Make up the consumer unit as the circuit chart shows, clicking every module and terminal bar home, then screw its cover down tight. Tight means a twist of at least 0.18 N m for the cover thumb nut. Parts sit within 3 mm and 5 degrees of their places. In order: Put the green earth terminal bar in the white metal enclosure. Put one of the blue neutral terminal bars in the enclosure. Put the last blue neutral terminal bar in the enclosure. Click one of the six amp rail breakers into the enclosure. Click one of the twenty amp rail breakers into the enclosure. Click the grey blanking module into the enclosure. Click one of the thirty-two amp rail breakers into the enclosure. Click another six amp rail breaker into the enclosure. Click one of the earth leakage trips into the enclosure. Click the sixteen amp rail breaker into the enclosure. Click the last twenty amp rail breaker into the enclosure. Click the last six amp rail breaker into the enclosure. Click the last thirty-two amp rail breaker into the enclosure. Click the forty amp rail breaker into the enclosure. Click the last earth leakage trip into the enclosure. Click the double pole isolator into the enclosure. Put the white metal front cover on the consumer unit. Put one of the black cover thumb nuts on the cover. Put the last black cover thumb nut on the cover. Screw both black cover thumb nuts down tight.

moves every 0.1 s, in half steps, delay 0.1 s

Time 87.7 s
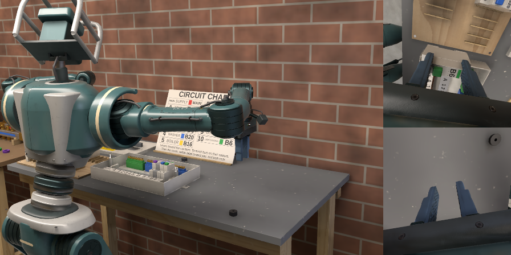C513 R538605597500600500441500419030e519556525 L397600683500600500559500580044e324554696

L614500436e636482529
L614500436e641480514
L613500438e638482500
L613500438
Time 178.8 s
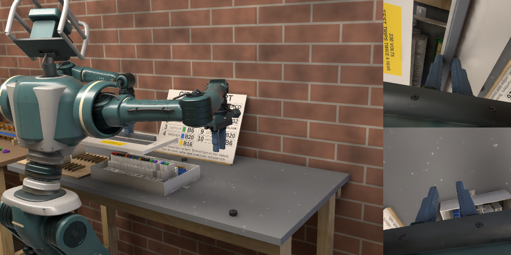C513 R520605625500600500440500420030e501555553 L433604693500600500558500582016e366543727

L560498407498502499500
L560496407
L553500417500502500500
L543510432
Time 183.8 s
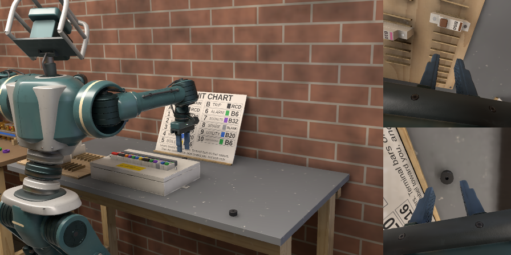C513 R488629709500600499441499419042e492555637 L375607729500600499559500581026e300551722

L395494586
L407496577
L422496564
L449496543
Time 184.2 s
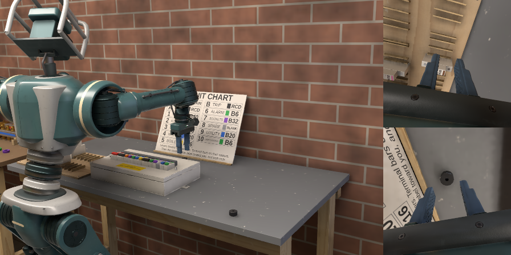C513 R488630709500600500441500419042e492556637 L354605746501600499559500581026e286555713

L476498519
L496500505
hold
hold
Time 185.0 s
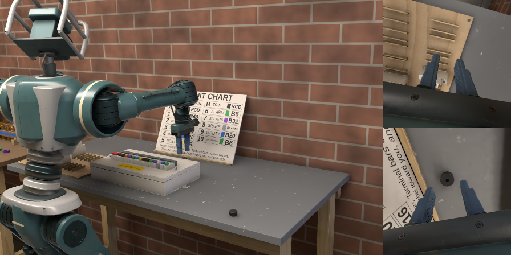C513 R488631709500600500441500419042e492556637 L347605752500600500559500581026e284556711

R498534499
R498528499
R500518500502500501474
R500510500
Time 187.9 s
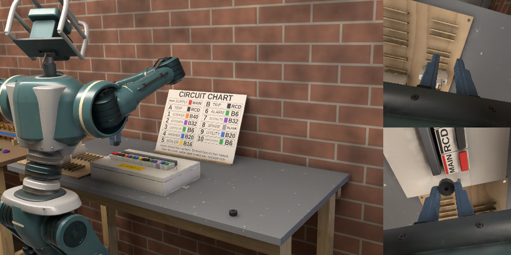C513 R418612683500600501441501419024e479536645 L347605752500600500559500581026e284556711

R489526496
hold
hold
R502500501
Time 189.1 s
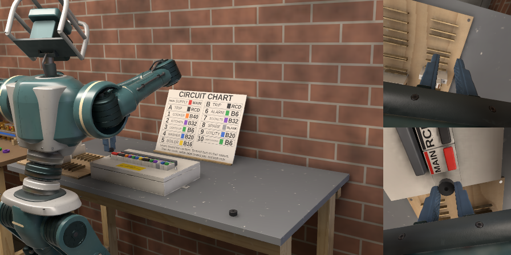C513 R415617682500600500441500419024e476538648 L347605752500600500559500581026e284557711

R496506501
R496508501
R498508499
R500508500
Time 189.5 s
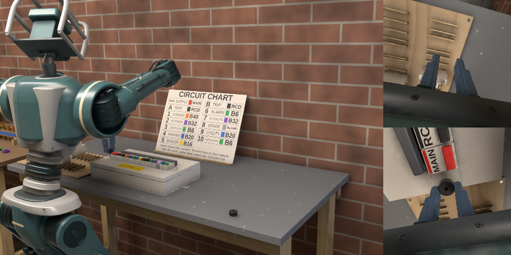C513 R414619682500600500441500419024e476539648 L347605752500600500559500581026e284557711

R500508500
R500508500
R500508500
R499508502
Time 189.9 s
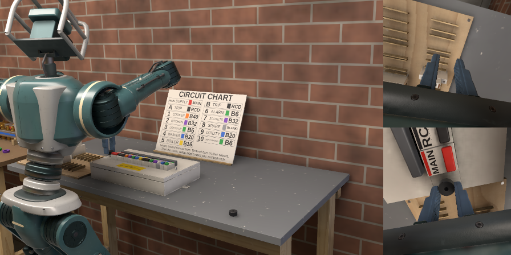C513 R414620682500600500441500419024e476540649 L347605752500600500559500581026e284557711

R501508503
R501504503
hold
hold
R503502503500544500504
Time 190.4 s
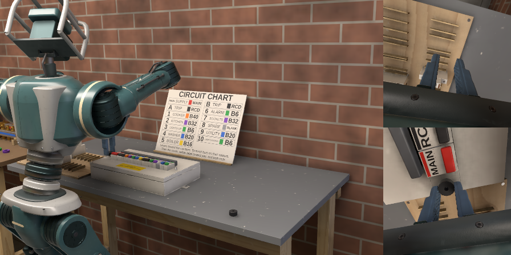C513 R414621681500600500441500419024e476540649 L347605752500600500559500581026e284557711

R502500505500588500500
R505500504500606500500
R505500504500592500510
R501500503500522500504
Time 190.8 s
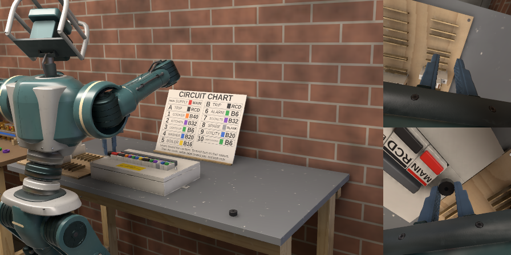C513 R414621682500600500410500457024e475539649 L347605752500600500559500581026e284557711

R498500499500450500500e499502502
R496500499500444500500
R498500499
R500500500500496500500
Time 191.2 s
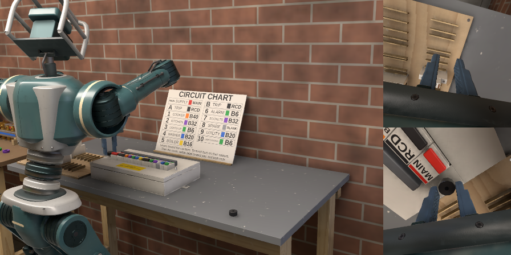C513 R414621682500600500414500450028e475539649 L347605752500600500559500581026e284556711

hold
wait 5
R503496499
R508476494
R520456486
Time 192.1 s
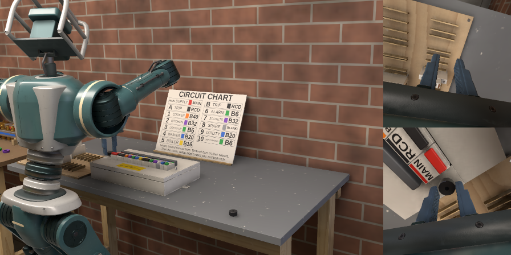C513 R414621682500600500415500448028e475539649 L347605752500600500559500581026e284556711

R551458465500498500500
R579472445500496500514
R598488433500494500500
R604496428500492500500
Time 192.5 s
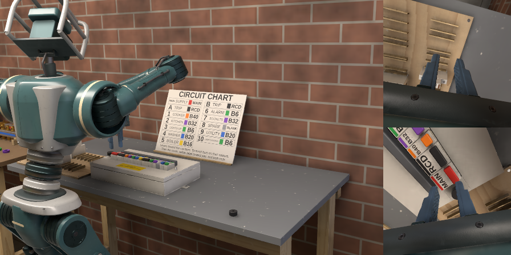C513 R424613675500600500415500447030e485534639 L347605752500600500559500581026e284556711

R604500427498490499500e574502382
R607500425498490499500e563506370
R607500425498490499500e554514360
R608500423498490499500e542524351
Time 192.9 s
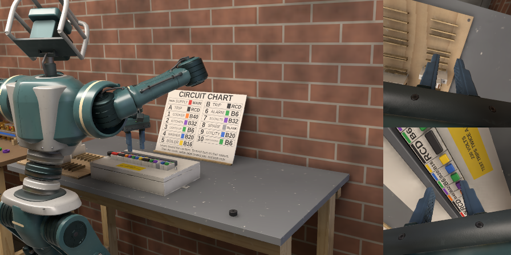C513 R443613661500600500418500442042e501535613 L347605752500600500559500581026e284557711

R604500420498490499500e527532344
R601500419501490498500e509542342
R596500415501490498500
R597500411499490497500
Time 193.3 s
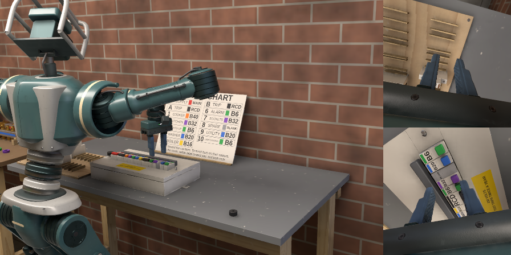C513 R465613645499600500423500436042e507542580 L347605752500600500559500581026e284556711

R593500405498490499500
R589500404498490499500
R588500402499490497500
R584500400499490497500e425578401
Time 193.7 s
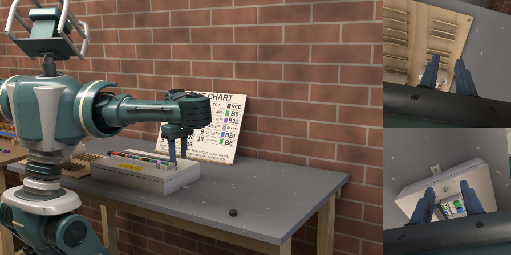C513 R487613623499600501428500430042e498557548 L347605752500600500559500581026e284556711

R583500396498490499500e424572422
R579500396498488499500e428550439
R578500394498488499500e436514448
R578500392496490499500e446492455
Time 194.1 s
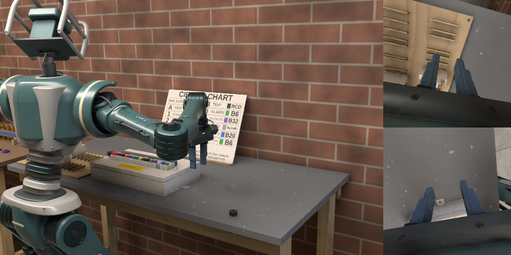C513 R503613601499600501434500425042e482572531 L347605752500600500559500581026e284556711

R578498392499490497500e454488467
R577500396499492497500e462494474
R569504408499494497500e476500485
R557512423e487500493
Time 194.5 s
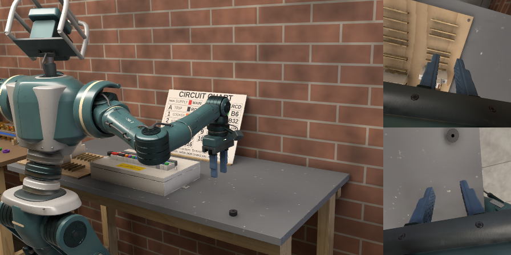C513 R519613578500600501440500420042e471571522 L347605752500600500559500581026e284557711

R543540445e489500494
R527568465498500499500e491502495
R514572484e496504499
R506560494e498502499
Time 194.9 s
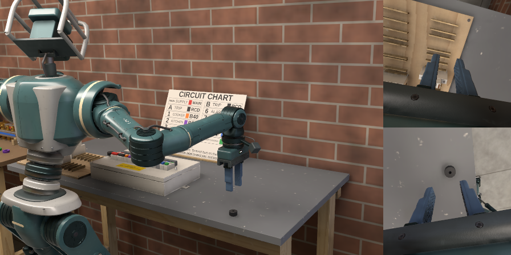C513 R527621566500600500441500419042e468571521 L347605752500600500559500581026e284557711

R502534501e500500500
R500512500e500502500
hold
hold
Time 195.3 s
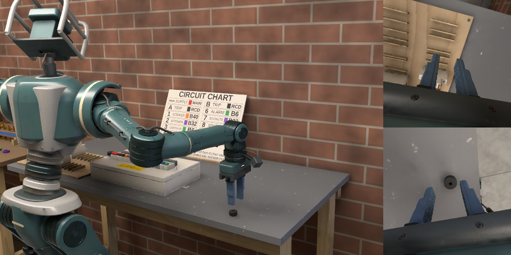C513 R528629565500600500441500419042e468572521 L347605752500600500559500581026e284557711

hold
hold
R496514499
R493528495
R493536495
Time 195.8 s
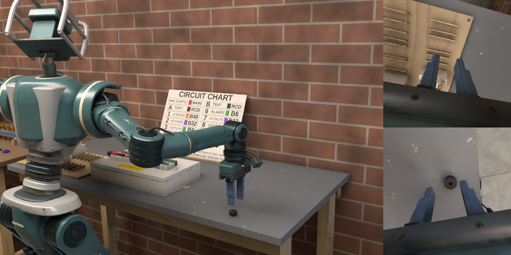C513 R528629565500600500441500419042e468572521 L347605752500600500559500581026e284557711

R496536499
R500530500e501506503
R500520500500500500474
R500510500
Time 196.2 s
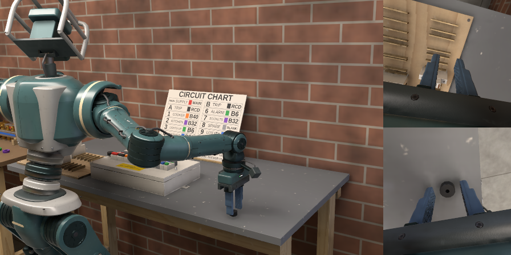C513 R527637565500600500441500419042e468572521 L347605752500600500559500581026e284557711

hold
hold
hold
hold
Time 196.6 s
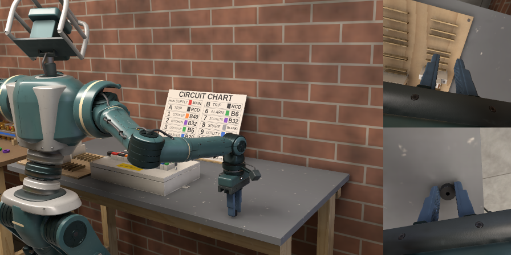C513 R527639565500600500441500419025e468573521 L347605752500600500559500581026e284556711

R500494500 L504500495
R500466500 L524504474
R500434500e495496496 L550506450500500500508
R499408502e500498500 L573508426
R499396502e504496501 L584510411
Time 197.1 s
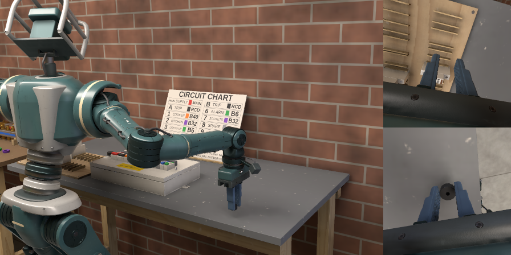C513 R527632565500600500441500419025e467572520 L352606747500600500559500581029e286556712

R495408509e508486501 L589512404e546476537
R486432523e512474502 L589514404
R468460550 L588512406
R450480576 L589512404
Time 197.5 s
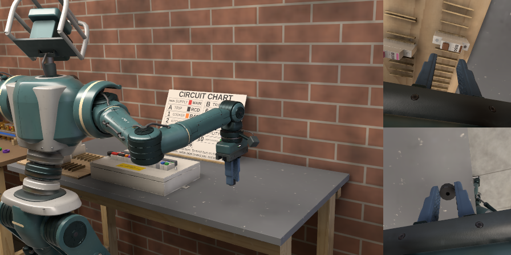C513 R526614566500600500441500420025e468569521 L368608730500600500559500581034e295552720

R438494593 L591512405
R431500599502500501493e534496523 L591512403
R431502601e544492530 L591512405
R430500603e557484543 L589510404
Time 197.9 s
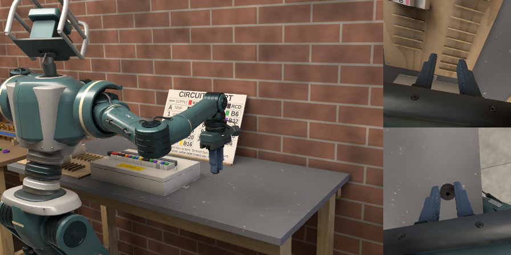C513 R513610585501600500441500419023e473567523 L388611707499600500559500581034e318548730

R429500604499500502500e568480554 L588510408
R431502605 L581510414499500497500
R431502605 L567510430
R430502603 L547506451
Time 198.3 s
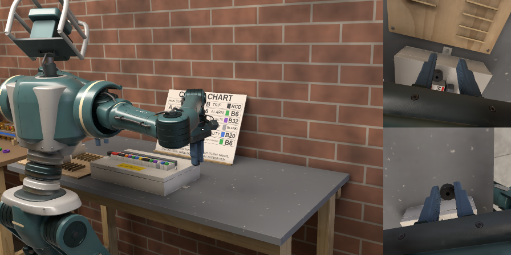C513 R499610607501600499441500419023e487563534 L406613687499600500559500581034e347546732

R435504594 L526502475
R444512582 L510500491
R461526556
R480534531
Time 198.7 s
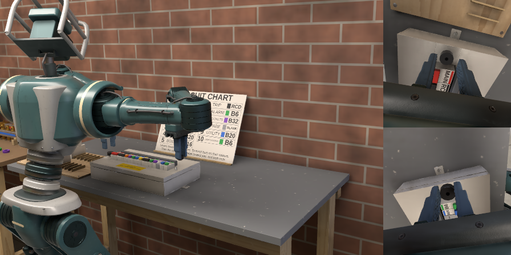C513 R486611627501600499441500419023e501557554 L412614680500600500559500581034e357546730

R493524513
R499510504
hold
hold
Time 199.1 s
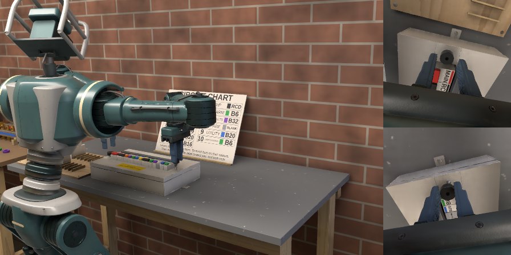C513 R483616631500600500441500420023e504557560 L412614680500600500559500581034e357546730

R501506496 L500506500500466500495e503492497
R500512494 L500514500500432500500
R499512496 L499516497500416500500
R500510500 L499518496500416500500
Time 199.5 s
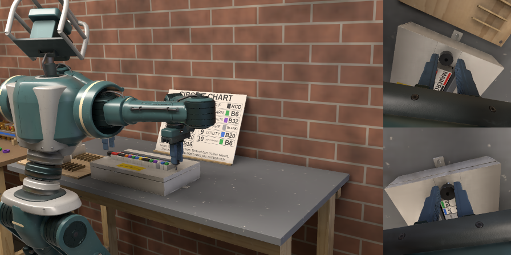C513 R483617630500600500441500419023e503557559 L412615680500600500538500592029e358546730

R500508500 L499518497500432500500
R500508500 L501518498500450500500
R500508500 L501514498500474500500
R500510500 L500512500
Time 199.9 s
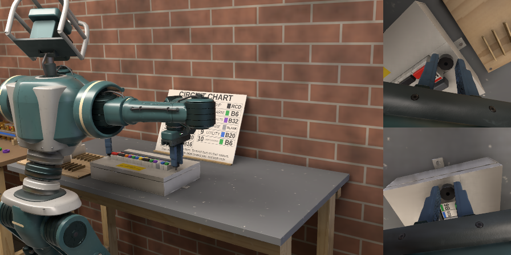C513 R483619630500600500441500419023e503558559 L412619680500600500492500600029e358548730

R500508500 L500508500500498500500
R500506500
hold
hold
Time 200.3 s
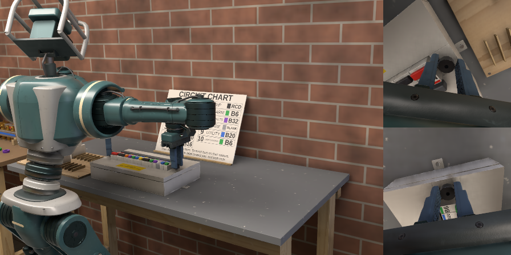C513 R483621630500600500441500419023e503558559 L412621680500600500484500599029e359549730

R498502499500542500505e498496499 L499500502500544500489
R496500499500586500500 L501500504500588500500
R496500499500606500500 L501500504500606500500
R496500499500594500510 L502500505500608500500e497500501
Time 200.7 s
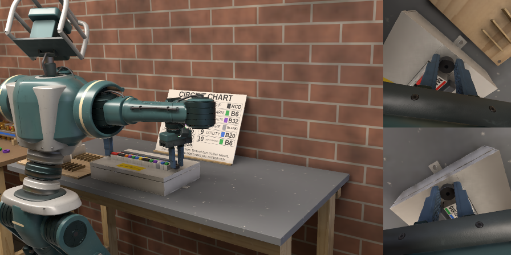C513 R483621630500600500414500448023e503558559 L412621680500600500524500597025e359549730

R499500502500522500505 L502500505500608500500
R502500501500442500500 L503500503500608500500
R504500501500400500500e500494500 L503500503500608500500e500498500
R505500504500392500500 L503500503500592500510
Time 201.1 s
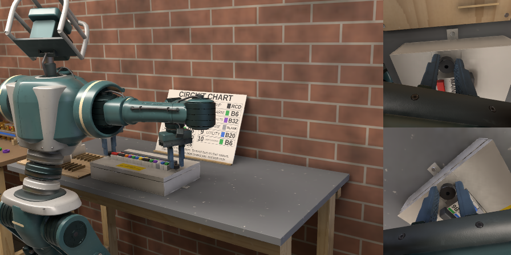C513 R483621630500600500415500447028e503558559 L413621681500600500586500551024e359549730

R504500506500392500500 L501500503500520500504
R501500504500392500500 L498500499500442500500
R501500504500394500500 L497500497500402500500
R501500503500406500490 L497500497500392500500e497494501
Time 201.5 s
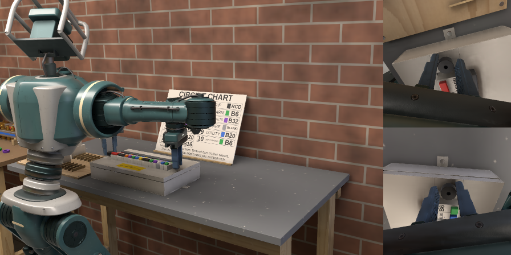C513 R483621631500600500478500403028e504558560 L413621681500600500585500553028e359549730

R500500500500480500500 L497500497500392500500
R499500497500560500500 L497500497500394500500
R499500497500600500500 L499500496500394500500
R499500497500606500500e498496495 L499500496500406500490e505496498
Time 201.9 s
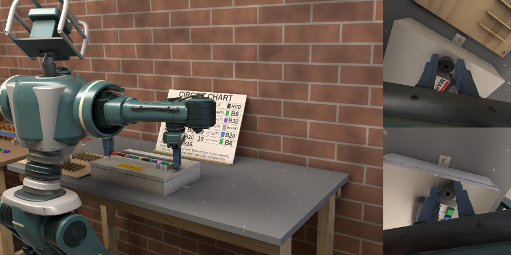C513 R483621631500600500485500401025e504558560 L412621680500600500532500595028e358549730

R497500497500608500493 L501500498500480500500
R497500497500610500504 L501500504500558500500
R496500499500608500500 L501500504500600500500
R496500499500594500510 L501500504500608500494
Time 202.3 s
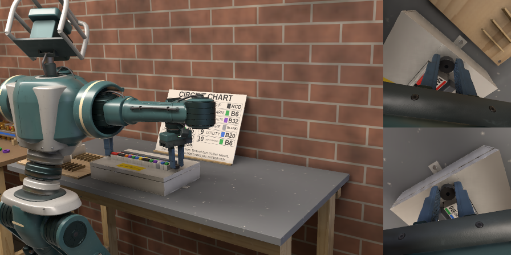C513 R483621630500600500414500449025e503558559 L412621680500600500524500597024e359549730

R499500502500520500504 L502500505500608500500e497496501
R502500501500442500500 L502500505500608500500
R504500501500402500500 L503500503500606500500
R503500503500394500500e499494502 L503500503501592498510
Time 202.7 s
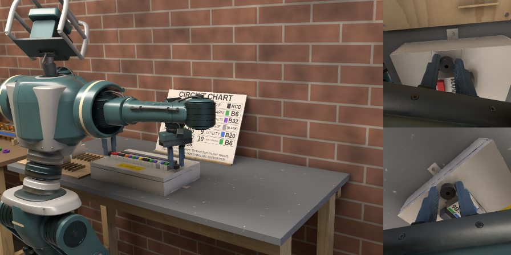C513 R483621630500600500415500447029e503558559 L413621681500600500586500551024e359549730

R502500505500392500500 L501500503500520500505
R502500505500392500500 L498500499500442500500
R502500505500392500500 L497502497500400500500
R501500503500408500489 L495500496500392500500e501492496
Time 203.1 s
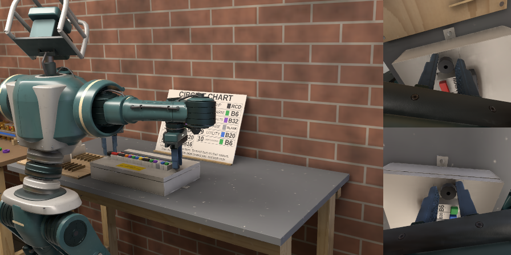C513 R483621631500600500477500403029e504557560 L413621681500600500585500552029e359549730

R500500500500480500500e498496499 L497500497500392500500
R499500497500558500500 L499498496500392500500
R499500497500600500500 L499500496500392500500
R499500497500606500500 L499502497499408502489
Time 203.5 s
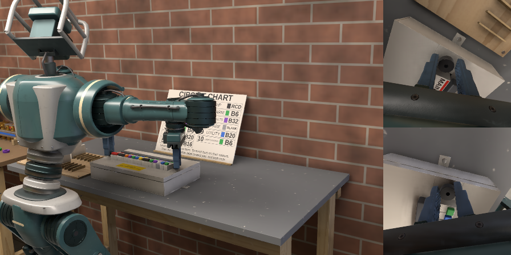C513 R483621631500600500485500401023e504557560 L412621680500600500532500595029e359547730

R497500497500608500500 L500500500500480500500
R497500497500608500500 L501500503500558500500
R496500499500608500500 L501500504500600500500
R496500499500592500510 L501500504500608500500
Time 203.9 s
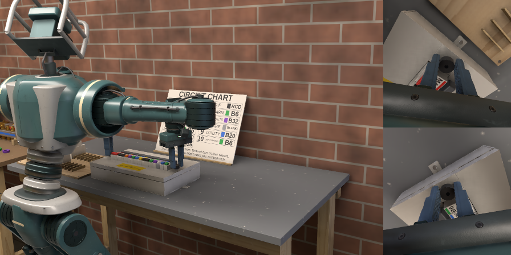C513 R483621630500600500414500449023e503558559 L412621680500600500524500597025e359549730

R499500502500520500505e500494500 L502500505500608500500e498502499
R501500503500442500500 L502500505500606500504
R505498504500402500500 L503500503501608498500e501494498
R504500501500394500500 L503500503501594498510
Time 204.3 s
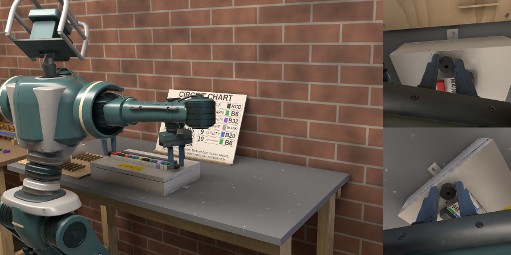C513 R483621630500600500415500447028e503558559 L413621681500600500586500551025e359549730

R503500503500392500500 L501500503500520500504
R501500504500392500500 L497500501500442500500
R501500504500392500500 L496500499500400500500
R501500504500406500490 L497500497500392500500
